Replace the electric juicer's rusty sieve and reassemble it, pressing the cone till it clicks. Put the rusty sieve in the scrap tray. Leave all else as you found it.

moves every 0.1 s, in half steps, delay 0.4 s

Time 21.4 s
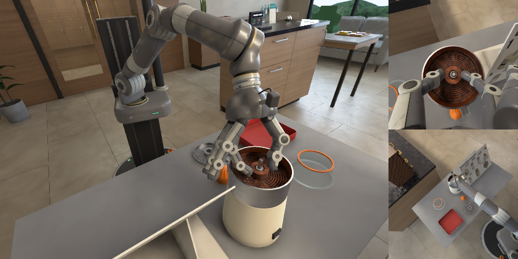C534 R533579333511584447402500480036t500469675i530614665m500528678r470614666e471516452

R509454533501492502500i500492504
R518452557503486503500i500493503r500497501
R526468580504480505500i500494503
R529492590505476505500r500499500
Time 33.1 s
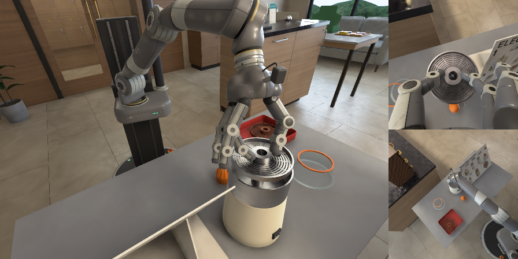C534 R532570332511585449402500479035t500469675i530595676m500527678r470595676e471517451

R500502500
R499506498
R499510498
R500510500
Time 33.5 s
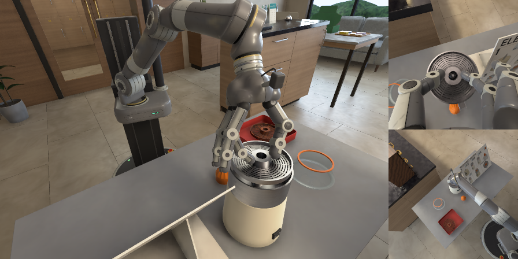C534 R532571332511585448402500479035t500469675i530595676m500527678r470595676e471517451

R501510502
R498510501
R498510501
R500510500
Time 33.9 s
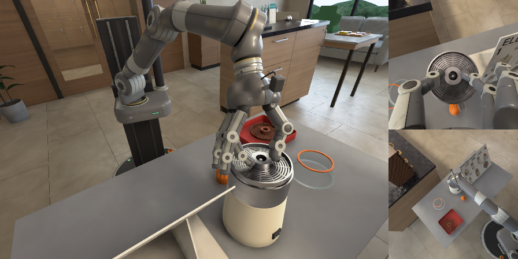C534 R533573332511585448402500479035t500469675i530595676m500527678r470595676e472517451

R500510500
R498512501
R498510501
R500508500
